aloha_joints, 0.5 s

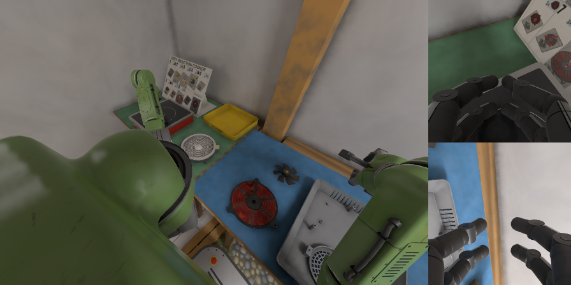R joints -24 -11 84 80 27 -129 57, 561 -69 219, 79 0 -62, 62 0 79, 27, tips 18 -22 146, 18 21 146, -18 21 146, -18 -21 146. L joints 69 35 57 27 26 -85 114, 345 880 140, 27 67 -69, 93 -37 0, 3, tips 18 9 147, 18 -9 147, -18 -10 147, -18 10 147. Torso joints 514. Base. Head 48 46. Camera 87 62 562, 47 51 -72, 74 -67 0
[1.206, 0.602, 0.999, 0.465, 0.448, -1.489, 1.988, 0.02, 0.018, 0.009, 0.147, 0.018, -0.009, 0.147, -0.018, -0.010, 0.147, -0.018, 0.010, 0.147, -0.421, -0.196, 1.470, 1.396, 0.474, -2.252, 1.000, 0.22, 0.018, -0.022, 0.146, 0.018, 0.021, 0.146, -0.018, 0.021, 0.146, -0.018, -0.021, 0.146, 0.514, 0.000, 0.000, 0.000, 0.830, 0.798]

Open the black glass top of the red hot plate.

[1.270, 0.984, 0.520, 0.310, 0.325, -1.107, 1.844, 0.03, 0.018, 0.009, 0.147, 0.018, -0.010, 0.147, -0.018, -0.010, 0.147, -0.018, 0.009, 0.147, -0.419, -0.197, 1.470, 1.396, 0.475, -2.252, 0.999, 0.22, 0.018, -0.022, 0.147, 0.018, 0.022, 0.146, -0.018, 0.022, 0.146, -0.018, -0.022, 0.146, 0.514, 0.000, 0.000, 0.000, 0.830, 0.798]
